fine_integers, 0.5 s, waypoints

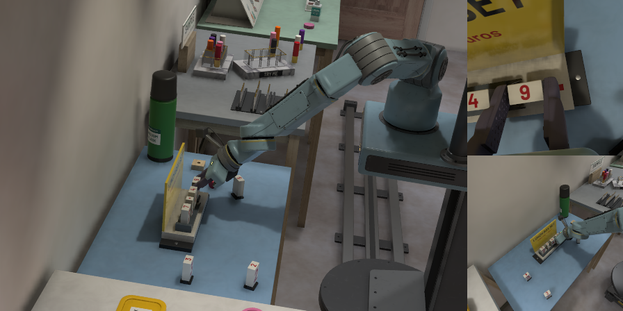R 572 376 79, 70 3 -72, 4 -100 0, 35. Camera 281 2031 1053, 11 -88 -47, -98 -18 9
57249,37641,7887,-28917,-557,-11754,3498

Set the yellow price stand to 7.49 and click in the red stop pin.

55124,36220,10184,-28600,-1673,-11632,3498
